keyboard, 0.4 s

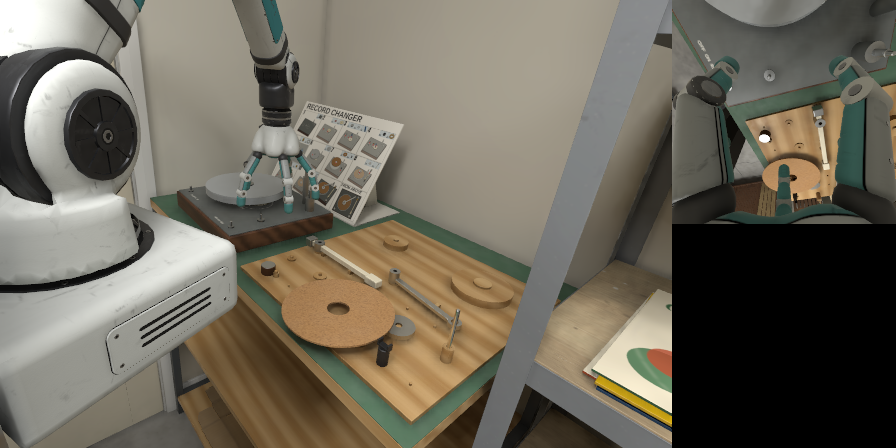R -108 301 812, 1 100 -1, 87 -1 -50, 156, tips 0 -86 147, 82 -27 147, 51 69 147, -50 70 147, -82 -27 147. Base. Camera 436, 3 41 91, 100 -8 0

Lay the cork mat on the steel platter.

> d27 f1 s50 q5 z2 thumb 0 -15 -9 index 13 -4 -9 middle 9 11 -9 ring -8 11 -9 little -13 -5 -9
